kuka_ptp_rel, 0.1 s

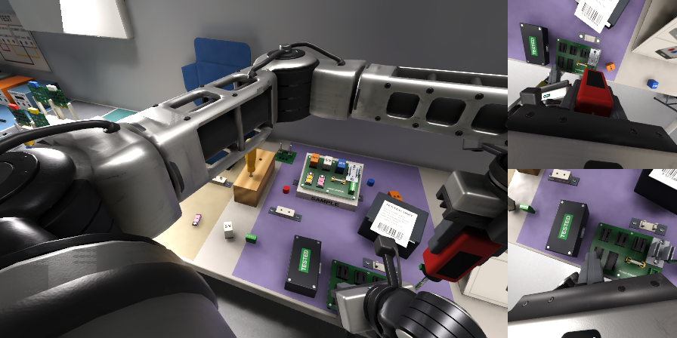R joints 49 18 -82 113 -147 70 33, 353 90 884, 30 47 -83, 85 -53 0, 0. L joints 92 14 -87 88 -88 94 103, 440 3 1037, 0 0 -100, 47 -88 0, 42. Torso joints 462. Base. Head 48 40. Camera 97 63 1345, 51 57 -64, 75 -67 0

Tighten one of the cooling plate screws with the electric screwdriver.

R: PTP_REL {A1 -0.58, A2 0.00, A3 -0.36, A4 -0.78, A5 -0.64, A6 -0.88, A7 -0.18}
L: PTP_REL {A1 -0.55, A2 0.03, A3 -0.38, A4 0.13, A5 -0.52, A6 -0.54, A7 0.08}
L: GRIP(31.7)
